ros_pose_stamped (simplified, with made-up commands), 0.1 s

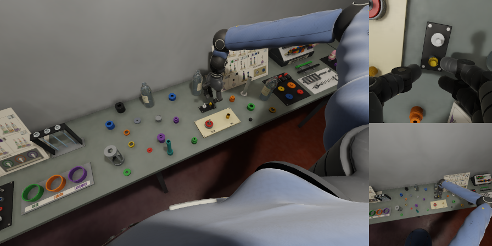R 716 -431 89, -1 0 -100, 98 19 -1, 25, tips 0 -24 177, 15 23 178, -15 23 178. Base. Head -21 57. Camera 123 -34 889, 51 -19 -84, -36 -93 0
pose: {position: {x: 0.7157, y: -0.4310, z: 0.0895}, orientation: {x: -0.636, y: -0.772, z: 0.003, w: 0.001}}
gripper: {position: 0.0250}
thumb: {thumb_x: 0.0000, thumb_y: -0.0245, thumb_z: 0.1767}
index: {index_x: 0.0152, index_y: 0.0230, index_z: 0.1781}
middle: {middle_x: -0.0152, middle_y: 0.0230, middle_z: 0.1782}
base: {forward: 0.0000, left: 0.0000, turn_left: 0.000}
head: {pan: -0.363, tilt: 0.990}

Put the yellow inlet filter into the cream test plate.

pose: {position: {x: 0.7204, y: -0.4333, z: 0.0889}, orientation: {x: -0.653, y: -0.758, z: 0.000, w: -0.001}}
gripper: {position: 0.0251}
thumb: {thumb_x: 0.0000, thumb_y: -0.0247, thumb_z: 0.1768}
index: {index_x: 0.0152, index_y: 0.0224, index_z: 0.1780}
middle: {middle_x: -0.0152, middle_y: 0.0224, middle_z: 0.1780}
head: {pan: -0.360, tilt: 0.989}
